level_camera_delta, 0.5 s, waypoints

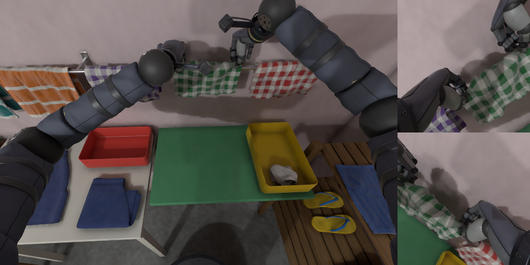R 124 311 558, -2 99 10, -18 -11 98, 5, tips 15 38 123, 21 58 124, 4 59 125, -13 56 121, -28 58 109. L -57 314 541, 5 84 54, -8 54 -84, 6, tips 15 -39 122, 21 -59 124, 4 -61 125, -13 -57 122, -28 -59 109. Base. Head 0 50. Camera 1528, 0 77 64, 100 0 0

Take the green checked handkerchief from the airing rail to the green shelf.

R500492500500499500496t500503499i500499500m500499500r500499500l500498500 L500493495500500499499t500499500i500500500m500501500r500500500l500501500 B500500500 E501500
